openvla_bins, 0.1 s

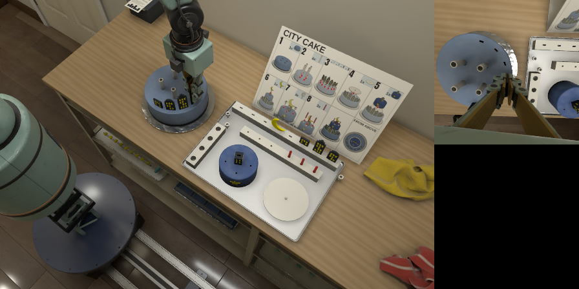R -74 -165 1130, 3 48 88, 74 58 -33, 4. Base. Camera 1044, -3 -47 -88

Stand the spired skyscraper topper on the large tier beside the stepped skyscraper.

128 128 128 128 128 128 20 128 128 128
